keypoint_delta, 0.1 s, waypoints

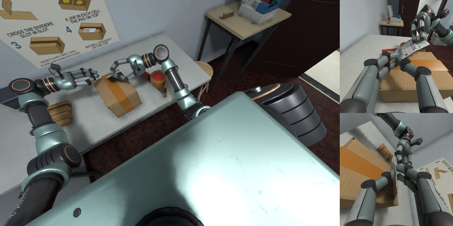R -256 397 397, -94 21 -27, -31 -83 47, 0, tips 0 -8 145, 12 6 145, -12 6 147. L -362 414 404, 79 24 57, 59 0 -81, 0, tips 0 6 144, 12 -3 146, -12 -3 146. Base. Camera 589, 0 90 44, 100 0 0

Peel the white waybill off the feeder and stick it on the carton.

R508522488500499498498492502t500505497i500495498m500495498 L526509513500500500500500500t500498500i500501499m500502499 B500500500
